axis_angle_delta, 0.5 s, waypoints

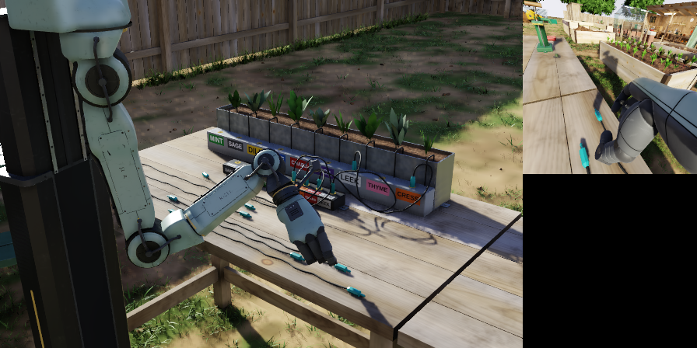R 516 209 66, 44 23 -87, 56 -83 7, 26, tips 22 25 128, 22 88 131, 8 52 90, -13 49 79. Base. Camera 981 -863 760, -48 79 -38, 86 51 -3

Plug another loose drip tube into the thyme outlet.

position: 3.4 -2.5 -2.5; rotation: 0.20 0.02 -0.98 19.5; gripper: 2.7; thumb: 0.0 -0.1 0.0; index: 0.0 0.0 0.0; middle: 0.0 0.0 -0.1; ring: 0.0 0.0 -0.1
base: 0.0 0.0 0.1
